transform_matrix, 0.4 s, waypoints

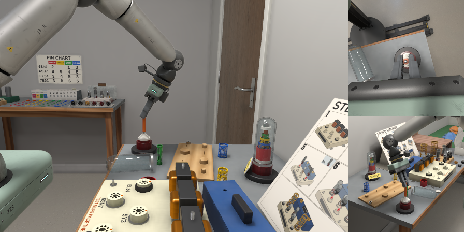R 386 382 949, -47 8 -88, 17 98 0, 10. Camera 458 -465 1125, 5 98 -21, 100 -4 2
matrix: -0.867 0.174 -0.467 0.386 0.152 0.985 0.085 0.382 0.475 0.002 -0.880 0.949; gripper: 0.010

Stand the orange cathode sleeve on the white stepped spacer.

matrix: -0.868 0.175 -0.465 0.386 0.152 0.985 0.085 0.382 0.473 0.003 -0.881 0.942; gripper: 0.008
